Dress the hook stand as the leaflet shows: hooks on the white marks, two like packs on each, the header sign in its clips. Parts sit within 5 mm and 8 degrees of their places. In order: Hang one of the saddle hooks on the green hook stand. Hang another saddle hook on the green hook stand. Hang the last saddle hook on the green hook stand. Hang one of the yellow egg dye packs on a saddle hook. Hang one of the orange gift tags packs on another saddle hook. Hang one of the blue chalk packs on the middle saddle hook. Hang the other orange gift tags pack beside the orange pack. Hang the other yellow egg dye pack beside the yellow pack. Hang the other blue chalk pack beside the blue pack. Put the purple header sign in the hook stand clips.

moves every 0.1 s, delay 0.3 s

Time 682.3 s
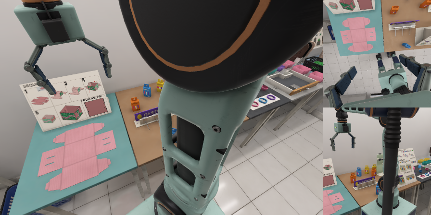C544 R445553332500600501583500555138e510500276

hold
B500499500
B501497499
B501494498
B501490498
B502486497
B503484496
B503481495
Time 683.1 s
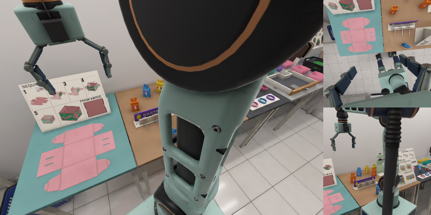C544 R445553332500600501583499555138e510500276

B504478495
B504475494
B504473493
B504471493
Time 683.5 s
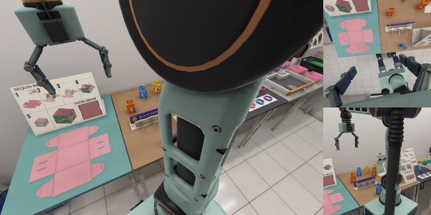C544 R445553332500600501583499555138e510500276

B505469492
B506467492
B506465492
B506464491
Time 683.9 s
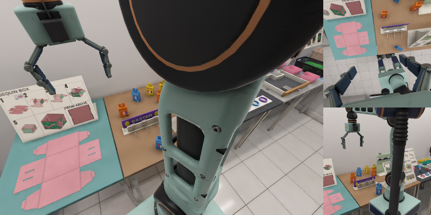C544 R445553332500600501583499555138e510500276

B505463491
B506462491
B506462490
B506462490
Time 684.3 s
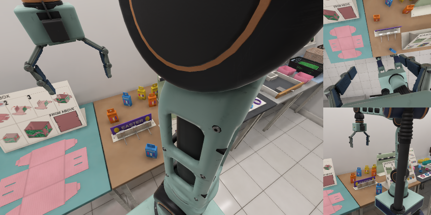C544 R445553332500600501583500555138e510500276

B506462491
B506462491
B506462490
B506463491
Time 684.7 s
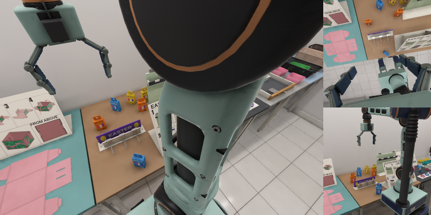C544 R445553332500600500583500555138e510500276

B506464491
B505465491
B505467492
B505469493
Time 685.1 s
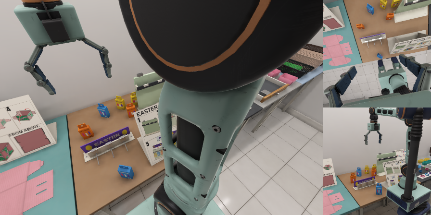C544 R445553332500600500583500555138e510500276

B505471493
B504473493
B504476494
B504479495
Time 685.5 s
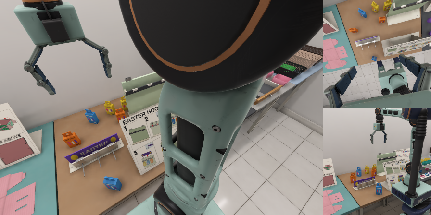C544 R445553332500600500583500555138e509500276

B503481495
B502484496
B502487497
B502491498
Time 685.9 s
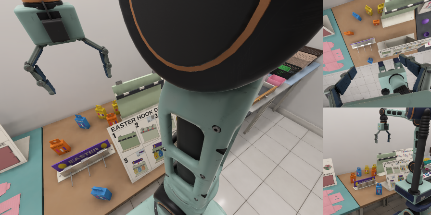C544 R445553332500600500583500555138e510500276

B501494498
B500497499
hold
hold
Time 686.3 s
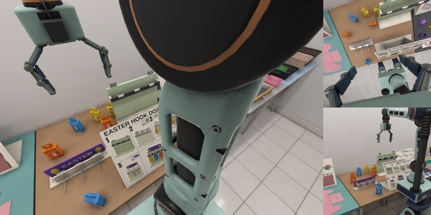C544 R445553332500600500583500555138e510500276

hold
hold
R491501508500500500460
R480504516501500501460
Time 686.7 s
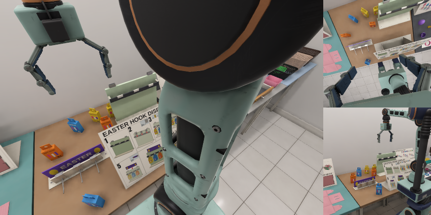C544 R445553332500600501583500555138e510500276

R469516520501500501460
R464528518502500501460
R464537513503500502460
R469541508503500503460
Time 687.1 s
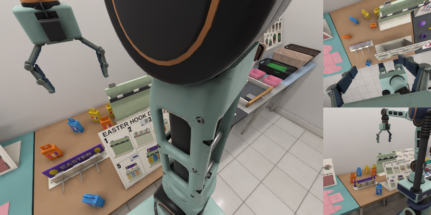C544 R440554336500600501583500555129e506501279

R473544503504500503460
R475548500504500503460
R479549497503500503463
R483549495503500502500
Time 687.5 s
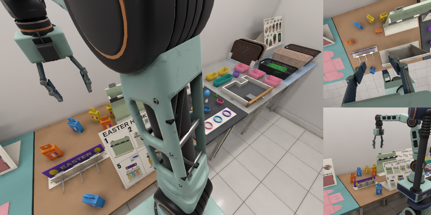C544 R426569342498600504584500555073e496503286

R486550492503500502500
R489551489503500503500
R493551487503500503500
R496551485503500503500
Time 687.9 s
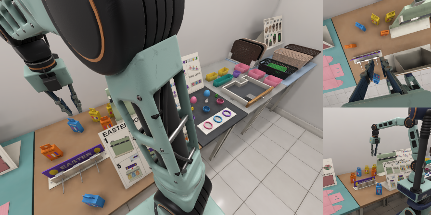C544 R416590341495600508584499555022e491504288

R500550483503500502500
R504549481503499502500
R508548480503499502500
R512546479503500502500
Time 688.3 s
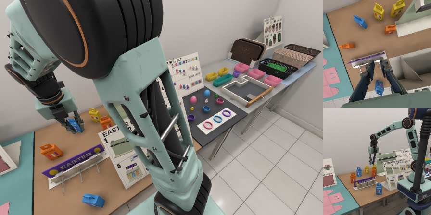C544 R412613336492599513584500555021e486506288

R514546481503500502500
R514543485502500502500
R509532492501500502500
R503519497
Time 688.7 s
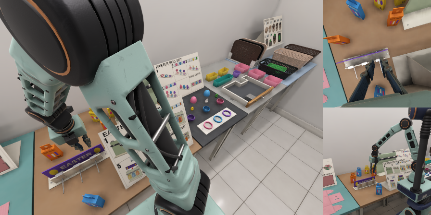C544 R415635327489598517583499555021e481508288

R501510499
R500505500
R500502500
hold
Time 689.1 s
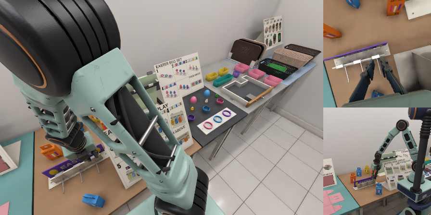C544 R419649323487597519583500556021e475510287

R500500500
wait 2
R500508499501500500500
R500516497
R500523497
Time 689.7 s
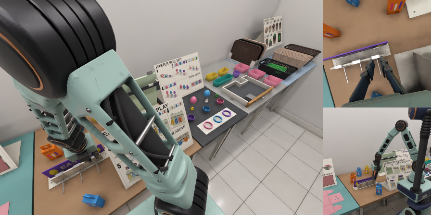C544 R419651323487597519583500556021e474511288

R501528497500499500500
R501534497
R497503502500500499500
hold
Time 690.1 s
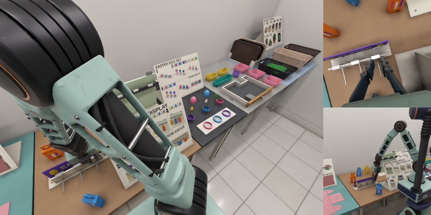C544 R417654323485596522583500555023e468513287

hold
R501505500498500500500
hold
hold
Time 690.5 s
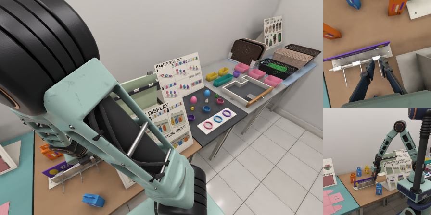C544 R418653323484596524583500556021e470512283

R501504500
R501503500
R501502500
R501501500
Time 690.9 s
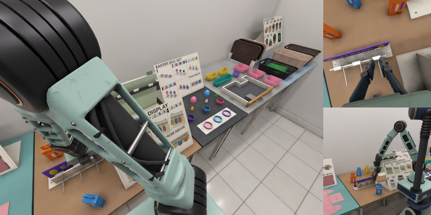C544 R418653323483596523583501556021e470512284

hold
R502501498499500499500
R503500496498500498500
R504500496498500498500
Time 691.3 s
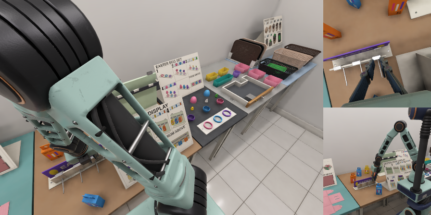C544 R418653323484596523583501556021e470512284

R502502498
R502504498499500499500
R501505498
R501505499499500499500
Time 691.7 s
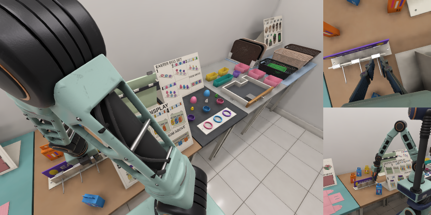C544 R419653321486597521583500556022e471512285

R501506500
R500506500
R499506500
R499506501
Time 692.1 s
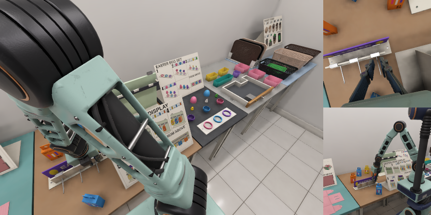C544 R420656321487597520583500556021e470513286

R500506501
R500505501
R500505500
R500506500
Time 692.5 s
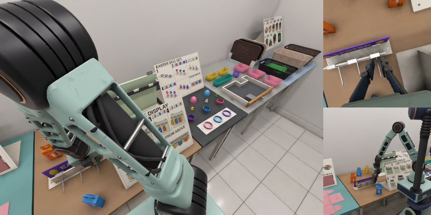C544 R419658321487597520583500556021e467514287

R500506501
R500505501
R499505501
R499506501
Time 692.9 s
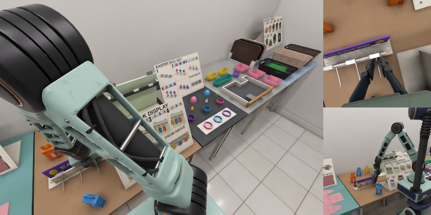C544 R419661321487597520583500556022e465516287

R500505500
R500503500
hold
R500500500
